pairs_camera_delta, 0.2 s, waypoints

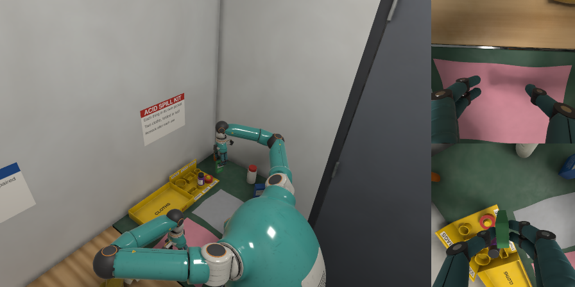R 25 110 1557, -4 84 54, 55 47 -69, 15, tips 0 -18 145, 12 15 146, -12 15 146. L -166 494 1178, -2 85 53, -78 -34 52, 76, tips 0 47 145, 12 -46 146, -12 -46 146. Base. Camera 1117, 3 -84 -55

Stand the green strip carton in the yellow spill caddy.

R: position x=-49 y=-8 z=-38 rotation rx=+0.2 ry=-5.4 rz=-3.5 grip=-15 thumb thumb_x=+0 thumb_y=+8 thumb_z=-3 index index_x=+0 index_y=-6 index_z=-2 middle middle_x=+0 middle_y=-7 middle_z=-2 | L: position x=+0 y=+0 z=+0 rotation rx=+0.1 ry=+0.0 rz=+0.0 grip=+1 thumb thumb_x=+0 thumb_y=+0 thumb_z=+0 index index_x=+0 index_y=+1 index_z=+0 middle middle_x=+0 middle_y=+1 middle_z=+0
